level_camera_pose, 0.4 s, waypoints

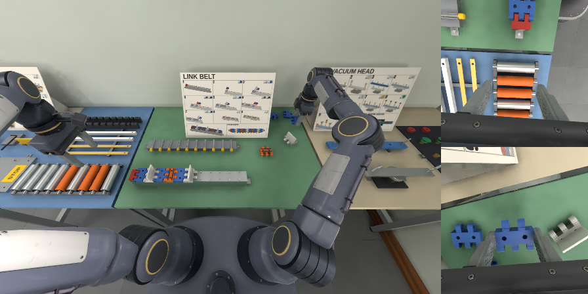R 395 529 577, 1 100 0, -16 0 -99, 55. L -438 399 273, 0 100 0, -4 0 -100, 67. Base. Head 0 53. Camera 590, 0 80 60, 100 0 0
R599632394501600500484500401055 L390600318500600500496500400067 B500500500 E500500

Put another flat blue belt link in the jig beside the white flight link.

R580620382500600500487500401044 E501499
